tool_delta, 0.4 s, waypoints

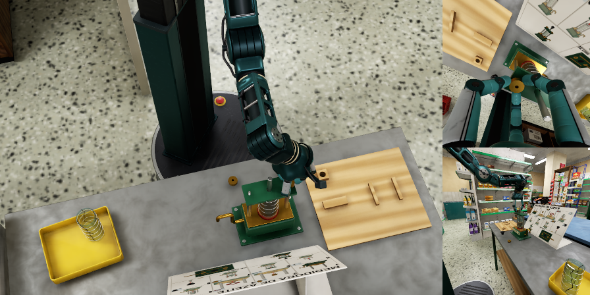R 119 1442 689, 0 100 -1, -98 -1 -22, 25, tips 0 -20 151, 18 11 152, -19 11 152. Base. Camera 1668, -3 88 48, 100 4 0

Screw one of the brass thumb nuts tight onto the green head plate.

R500500499501500430501t500497502i499500500m502499500 B500500500
